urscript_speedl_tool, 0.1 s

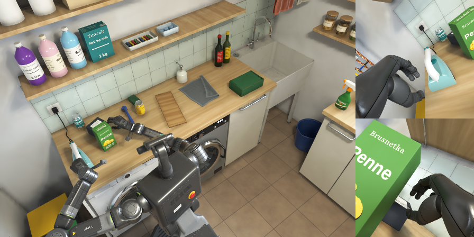R -571 1298 1232, -79 53 31, -49 -85 19, 30, tips 15 24 125, 24 70 125, 6 69 125, -10 40 66, -22 39 60. L -636 1210 823, -29 91 30, 63 42 -65, 30, tips 15 -24 124, 24 -69 125, 6 -69 125, -10 -40 66, -21 -39 60. Base. Camera 1401, -5 72 70, 100 8 0

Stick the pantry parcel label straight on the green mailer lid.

speedl(in_tool([-0.021, 0.022, -0.085, 0.33, 0.05, -0.07]), a=5) # right
rq_move(175) # right
set_thumb([0.000, 0.000, 0.000]) # right
set_index([0.000, 0.000, 0.000]) # right
set_middle([0.000, 0.000, 0.000]) # right
set_ring([0.000, 0.000, 0.000]) # right
set_little([0.000, 0.000, 0.000]) # right
speedl(in_tool([0.000, 0.005, -0.006, 0.00, 0.00, 0.00]), a=5) # left
rq_move(175) # left
set_thumb([0.000, 0.000, 0.000]) # left
set_index([0.000, 0.000, 0.000]) # left
set_middle([0.000, 0.000, 0.000]) # left
set_ring([0.000, 0.000, 0.000]) # left
set_little([0.000, 0.000, 0.000]) # left
set_base([0.000, 0.000, 0.00])
